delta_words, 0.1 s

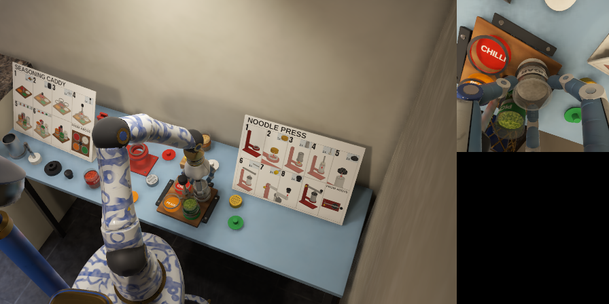R -171 1352 900, 1 100 0, 90 0 -43, 48, tips 0 -32 146, 28 16 146, -28 16 146. Base. Camera 2195, -4 79 61, 100 5 0

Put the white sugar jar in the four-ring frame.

R away 1 open 1t500499500i501500500m499500500 B500500500
